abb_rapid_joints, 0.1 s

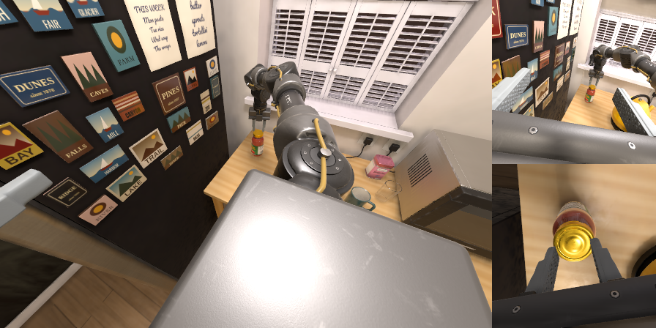R joints 98 71 -128 39 -71 25 131, 365 -797 186, 0 0 -100, -94 -35 0, 43. L joints 113 36 -85 144 -17 -31 -61, 371 -46 604, 29 -95 -7, -96 -28 -7, 110. Torso joints 934. Camera 86 -72 729, 30 -61 -73, -90 -44 0
T_ROB_R: MoveAbsJ [97.6,71.2,-127.7,39.2,-71.5,24.8,130.9], vmax, fine, tool0;
T_ROB_R: g_MoveTo 42.9;
T_ROB_L: MoveAbsJ [113.4,35.6,-85.5,143.8,-17.0,-30.7,-60.5], vmax, fine, tool0;
T_ROB_L: g_MoveTo 110.0;
Set_torso [933.8];

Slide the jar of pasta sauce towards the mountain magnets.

T_ROB_R: MoveAbsJ [97.3,71.1,-127.7,38.8,-71.3,25.1,130.9], vmax, fine, tool0;
T_ROB_R: g_MoveTo 75.4;
